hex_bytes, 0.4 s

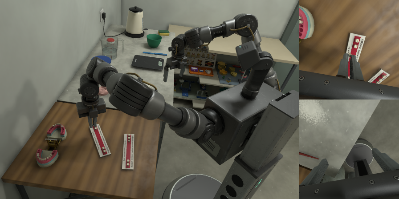R 201 653 1061, 0 100 0, 82 0 58, 110. L -180 706 697, 0 100 0, 91 0 41, 7. Base. Camera 774, 6 61 79, 99 -10 0

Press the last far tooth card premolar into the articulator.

8008008008008008000009334237408097FF84CF6A800800800
